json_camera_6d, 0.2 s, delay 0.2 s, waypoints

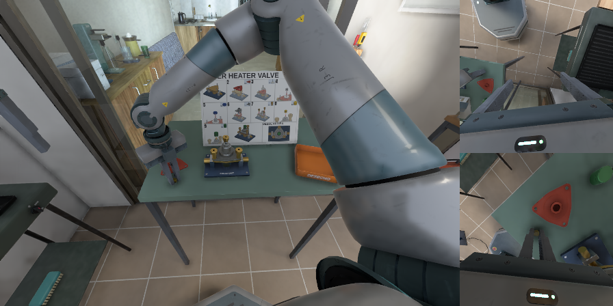R -193 90 570, 0 73 68, 70 -48 53, 13. L -475 1 340, 0 74 68, -93 25 -28, 128. Camera 468, 0 -74 -68
{"right": {"position": [-0.193, 0.090, 0.570], "rotation": [-0.714, -0.477, 0.513, 0.700, -0.483, 0.525], "gripper": 0.013}, "left": {"position": [-0.475, 0.001, 0.340], "rotation": [0.377, 0.626, -0.682, -0.926, 0.253, -0.280], "gripper": 0.128}}

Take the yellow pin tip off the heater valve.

{"right": {"position": [-0.193, 0.090, 0.570], "rotation": [-0.714, -0.477, 0.513, 0.700, -0.484, 0.524], "gripper": 0.027}, "left": {"position": [-0.476, 0.001, 0.340], "rotation": [0.377, 0.627, -0.682, -0.926, 0.253, -0.280], "gripper": 0.128}}
